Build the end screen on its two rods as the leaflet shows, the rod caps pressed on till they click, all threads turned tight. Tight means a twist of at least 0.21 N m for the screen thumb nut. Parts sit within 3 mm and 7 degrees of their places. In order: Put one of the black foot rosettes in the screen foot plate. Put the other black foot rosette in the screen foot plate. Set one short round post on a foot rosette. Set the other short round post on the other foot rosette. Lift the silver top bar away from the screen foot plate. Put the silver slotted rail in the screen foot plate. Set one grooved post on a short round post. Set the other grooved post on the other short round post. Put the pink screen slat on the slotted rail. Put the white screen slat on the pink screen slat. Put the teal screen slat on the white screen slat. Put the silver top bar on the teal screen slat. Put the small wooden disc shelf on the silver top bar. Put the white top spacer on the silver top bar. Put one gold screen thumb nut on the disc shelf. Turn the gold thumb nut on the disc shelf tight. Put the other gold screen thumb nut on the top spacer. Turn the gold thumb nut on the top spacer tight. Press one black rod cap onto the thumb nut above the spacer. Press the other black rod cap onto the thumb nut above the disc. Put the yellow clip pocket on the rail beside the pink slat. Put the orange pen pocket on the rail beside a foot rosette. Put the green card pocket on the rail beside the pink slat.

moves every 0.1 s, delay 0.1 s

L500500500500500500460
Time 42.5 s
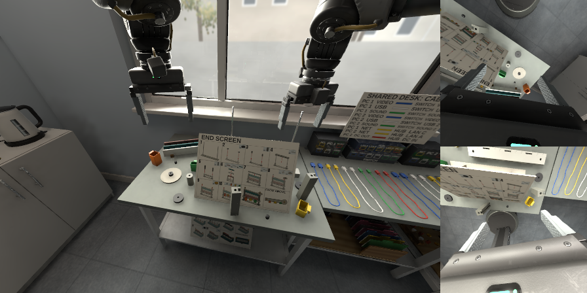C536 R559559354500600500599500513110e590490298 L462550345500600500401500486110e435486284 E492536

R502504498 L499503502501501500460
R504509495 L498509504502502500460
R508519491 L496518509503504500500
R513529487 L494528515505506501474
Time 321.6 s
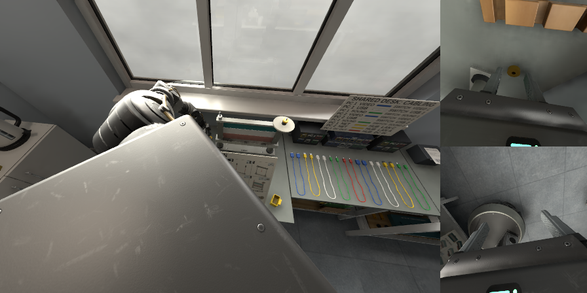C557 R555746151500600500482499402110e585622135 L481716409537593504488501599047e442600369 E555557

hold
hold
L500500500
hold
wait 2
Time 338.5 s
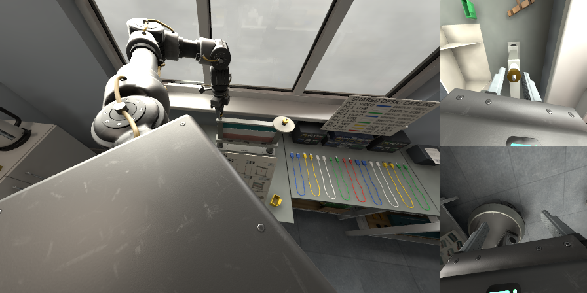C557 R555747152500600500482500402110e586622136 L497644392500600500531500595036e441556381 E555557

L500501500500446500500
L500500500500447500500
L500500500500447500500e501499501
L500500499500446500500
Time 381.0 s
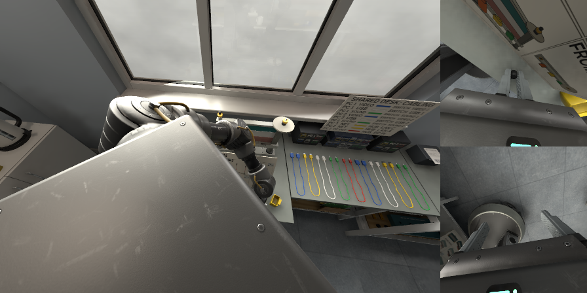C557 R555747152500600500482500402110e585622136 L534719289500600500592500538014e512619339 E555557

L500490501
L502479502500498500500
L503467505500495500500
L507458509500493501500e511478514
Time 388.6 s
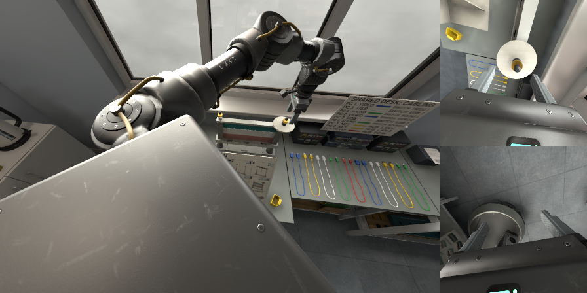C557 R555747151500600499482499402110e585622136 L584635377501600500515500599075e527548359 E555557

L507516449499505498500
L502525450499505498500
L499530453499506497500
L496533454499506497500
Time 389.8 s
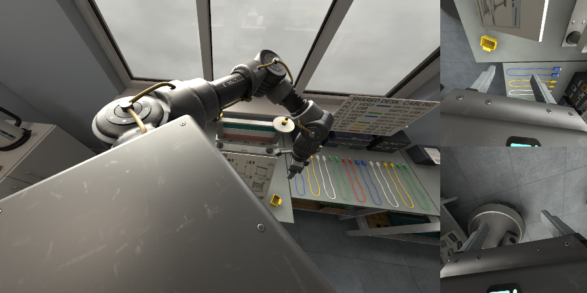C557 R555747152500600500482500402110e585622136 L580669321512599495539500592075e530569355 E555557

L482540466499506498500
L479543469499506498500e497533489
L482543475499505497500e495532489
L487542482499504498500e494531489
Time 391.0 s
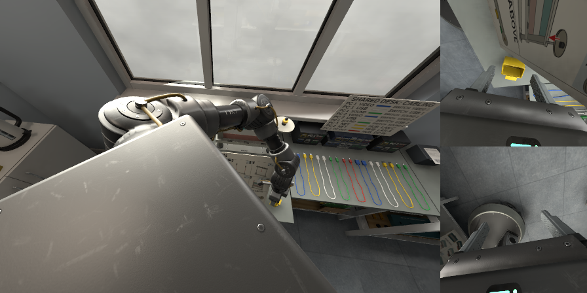C557 R555747152500600500482500402110e585622136 L569704300516598490551500586075e528596345 E555557

L502509498
L502516498
L503521498
L503522498
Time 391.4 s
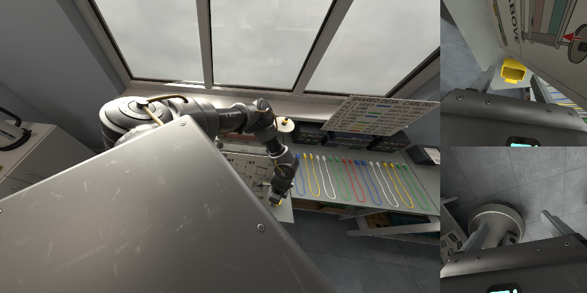C557 R555747152500600500482500402110e585622136 L570708299516598490551500586075e528598343 E555557

L503517498
L502511498500501499500
hold
L500501500500500500500
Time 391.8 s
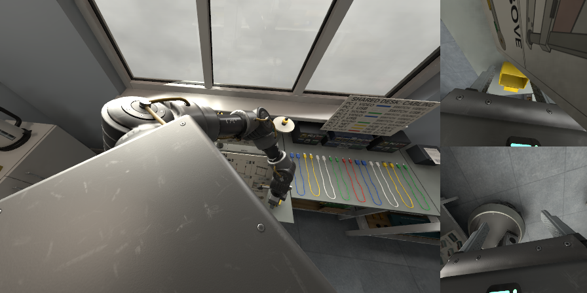C557 R555747152500600500482500402110e585622136 L571715298516598490552500585075e528604338 E555557

hold
hold
L500500501500500500476
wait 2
L500499500
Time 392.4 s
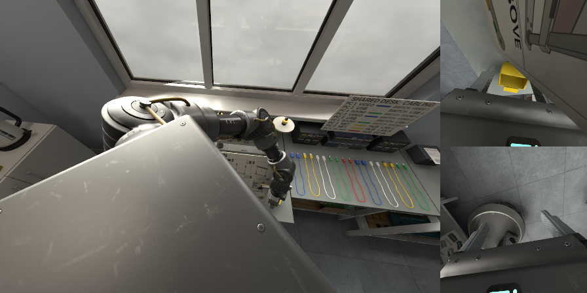C557 R555747152500600500482500402110e585622136 L571715299516598490552500586071e528604338 E555557

hold
L500500500500500500494
hold
hold
L500496500
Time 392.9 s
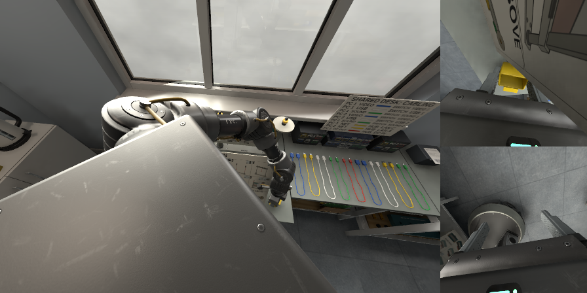C557 R555747152500600500482500402110e585622136 L571715299516598490552500586054e528604338 E555557

L499490500
L498486500500502500500e502488508
L496485500500505500500e503486508
L494484500500509500500
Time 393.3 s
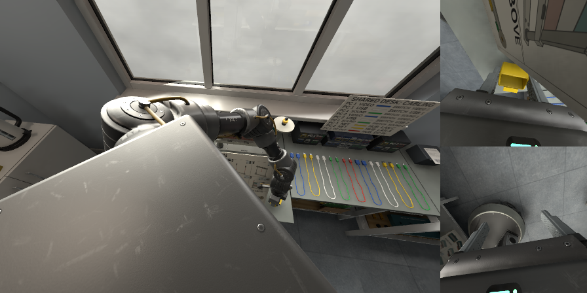C557 R555747152500600500482500402110e585622136 L570712299516598490553500585054e528601340 E555557

L491485499500512500500
L490484498500514500500
L489484498500515500500
L490484498500515500500
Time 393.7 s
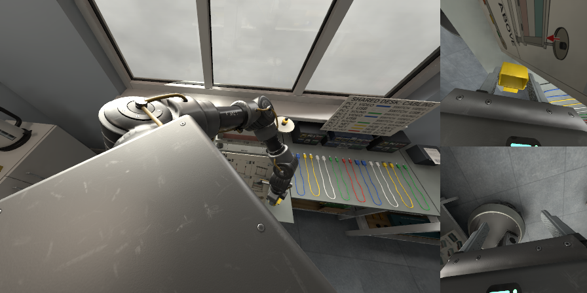C557 R555747152500600500482500402110e585622136 L567704298514598487568500574054e529594345 E555557

L490485499500515500500
L490485499501515500500
L490485499501515500500e497490509
L490485499500514500500e495492510
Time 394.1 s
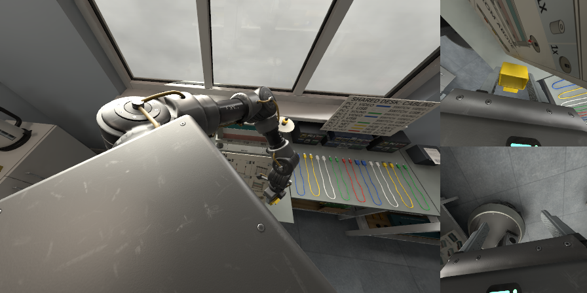C557 R555747152500600500482500402110e585622136 L563698298512598485581499559054e529590348 E555557

L490485500500515500500
L491485501500515500500
L491486500500515500500
L492486500500515500500
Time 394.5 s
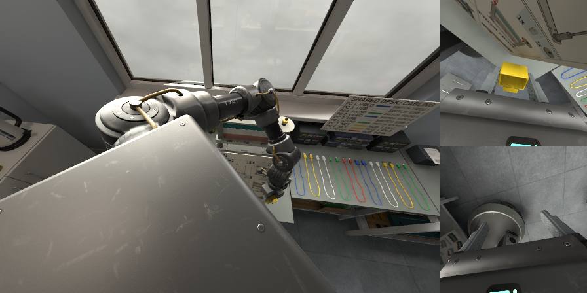C557 R555747151500600500482500402110e585622136 L559692297509598483592499540054e528585351 E555557

L492485501500515500500
L492485502500514500500
L492485502500515500500
L492485502500516500500
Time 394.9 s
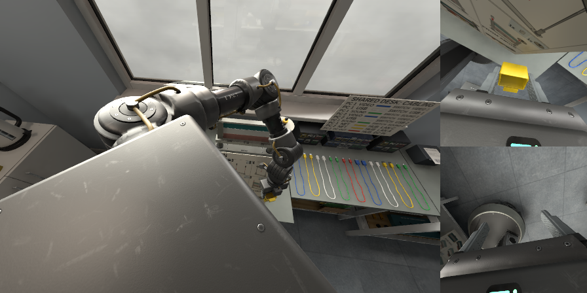C557 R555747152500600500482500402110e585622136 L555686298505598482598498519054e528579354 E555557

L492483503500517500500e497488507
L493483503500518499500e495490508
L493482504500519499500
L493482506500520500500
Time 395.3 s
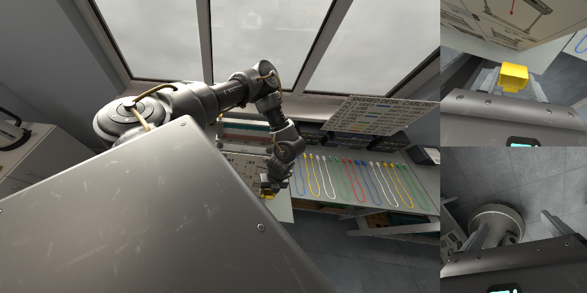C557 R555747152500600500482500402110e585622136 L552678299501598481600497491054e527572357 E555557

L494482506500520500500
L495482506500519500500
L495482507500519500500
L496482508499519500500
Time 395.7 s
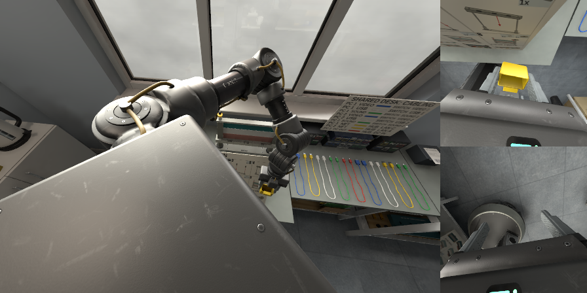C557 R555747152500600500482500402110e585622136 L550671301497598481594496466054e528566358 E555557

L496482508499520500500
L497483509500520500500
L498484509500519500500e502480499
L498484510500519500500e502478499
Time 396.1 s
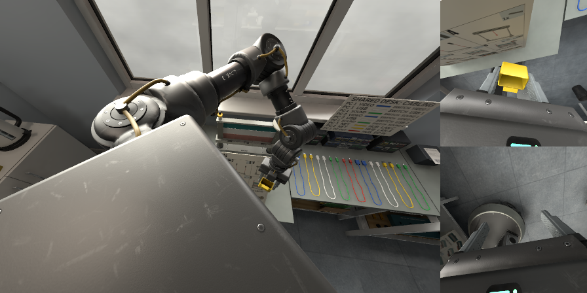C557 R555747151500600500482499402110e585622136 L548664305492598482580496440054e528558359 E555557

L498483510500520500500
L498484511500520500500
L499484512499519500500
L499485512499519500500
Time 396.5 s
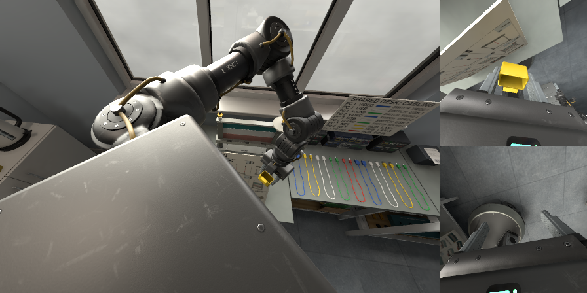C557 R555747152500600500482500402110e585622136 L547656310487598486557496418054e527548359 E555557

L499485512500519500500
L499486512500519500500e495491504
L500486513499519500500e494493504
L500487514499520500500
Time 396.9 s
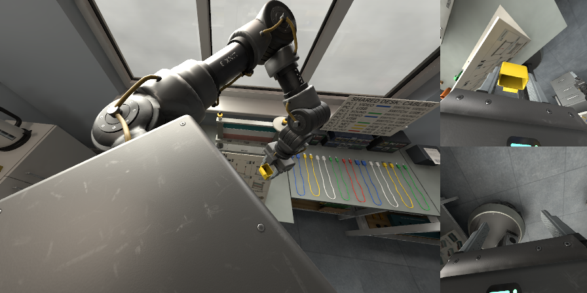C557 R555747152500600500482500402110e585622136 L547650315484598489535495406054e526544359 E555557

L500486516500520500500
L499487515500519500500
L499488515500519500500
L500489516500519500500e494495504
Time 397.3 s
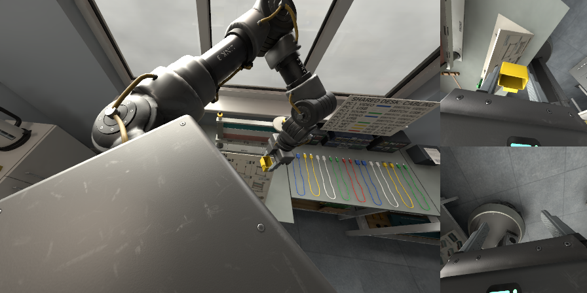C557 R555747151500600500482500402110e585622136 L547645321481598493506494400054e525538359 E555557

L500489517500520500500e494497504
L499490517499520500500
L499490518499520500500
L499491519500519501500
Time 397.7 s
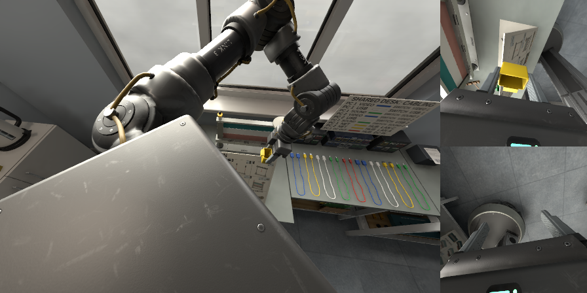C557 R555747151500600500482500402110e585622136 L547640328480598498478493403054e523535360 E555557

L499493519500519500500e494497504
L498494519500520500500e491502508
L497496520500520500500e492499506
L496498521500519501500
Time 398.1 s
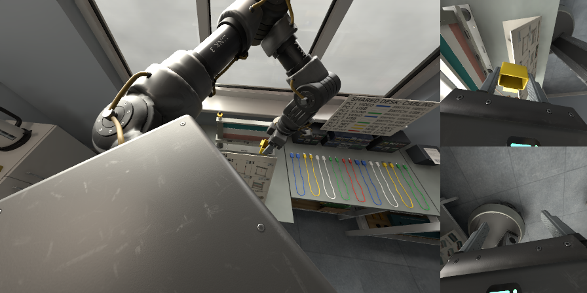C557 R555747152500600500482500402110e585622136 L546637337480598504448493415054e519533363 E555557

L497498521500519501500
L497499521500519500500
L496501521500520500500
L495503521499520500500
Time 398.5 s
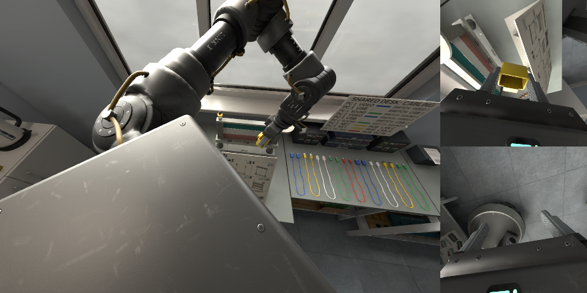C557 R555747152500600500482500402110e585622136 L545636345481598508428492431054e517531364 E555557

L494504522499520501500e488509510
L494505522500519501500
L494507521500519500500
L494507521500520500500
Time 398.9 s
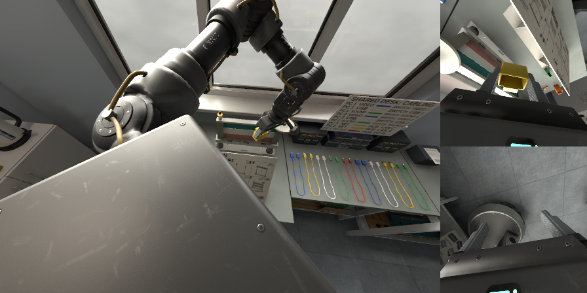C557 R555747151500600500482500402110e585622136 L543638354483598513412491454054e512533368 E555557

L494508520500520500500e486509510
L494510521500519500500e485514511
L493512521500519501500e484514511
L493513521500519501500e483515511
